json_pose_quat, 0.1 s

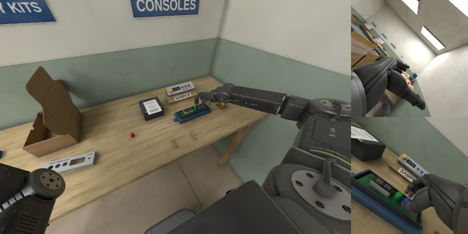R 560 -388 864, 20 12 -97, 98 5 21, 19, tips 13 23 105, 20 55 105, 5 55 105, -8 33 55, -18 32 49. L 363 504 1298, 70 70 14, 72 -68 -17, 81, tips 13 10 103, 18 -89 104, 3 -89 105, -11 -90 102, -24 -88 86. Base. Head -25 45. Camera 127 -35 1308, 64 -30 -71, -42 -91 0
{"right": {"position": [0.560, -0.388, 0.864], "rotation": [0.032, 0.681, 0.723, 0.115], "gripper": 0.019, "thumb": [0.013, 0.023, 0.105], "index": [0.020, 0.055, 0.105], "middle": [0.005, 0.055, 0.105], "ring": [-0.008, 0.033, 0.055], "little": [-0.018, 0.032, 0.049]}, "left": {"position": [0.363, 0.504, 1.298], "rotation": [0.351, -0.623, -0.199, -0.670], "gripper": 0.081, "thumb": [0.013, 0.010, 0.103], "index": [0.018, -0.089, 0.104], "middle": [0.003, -0.089, 0.105], "ring": [-0.011, -0.090, 0.102], "little": [-0.024, -0.088, 0.086]}, "base": [0.000, 0.000, 0.000], "head": [-0.435, 0.787]}

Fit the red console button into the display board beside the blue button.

{"right": {"position": [0.557, -0.355, 0.888], "rotation": [0.034, 0.659, 0.742, 0.118], "gripper": 0.025, "thumb": [0.013, 0.020, 0.105], "index": [0.020, 0.059, 0.105], "middle": [0.005, 0.059, 0.105], "ring": [-0.008, 0.034, 0.055], "little": [-0.018, 0.032, 0.050]}, "left": {"rotation": [0.350, -0.624, -0.199, -0.670]}, "head": [-0.433, 0.786]}
